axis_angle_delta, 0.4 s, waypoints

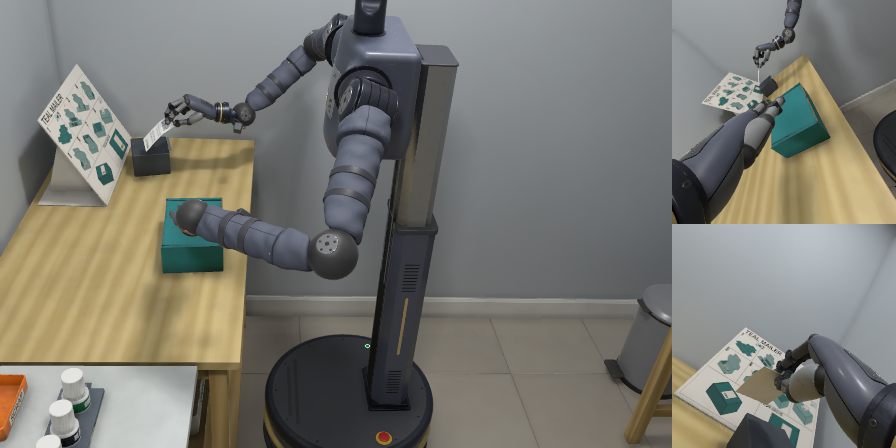R 555 -378 992, 86 16 -49, 48 9 87, 0, tips 15 40 123, 24 50 124, 6 51 124, -10 43 56, -22 42 51. L 429 191 949, 4 -22 -97, -16 96 -22, 29, tips 56 -104 75, 27 -143 97, 4 -153 102, -17 -145 97, -39 -121 88. Base. Camera 287 1528 1880, -11 -83 -54, -99 8 7

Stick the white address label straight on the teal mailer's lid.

right position: -3.1 9.6 -0.1; rotation: 0.14 -0.57 -0.81 2.5; thumb: 0.2 1.2 -0.4; index: -0.3 -0.6 -0.3; middle: -0.1 -0.6 -0.3; ring: 0.0 0.0 0.0; little: 0.0 0.0 0.0
left position: 0.0 0.0 0.0; gripper: 3.0; thumb: 0.0 0.0 0.0; index: 0.0 0.0 0.0; middle: 0.0 0.0 0.0; ring: 0.0 0.1 0.1; little: -0.1 -0.2 -0.3
base: 0.0 0.0 0.0
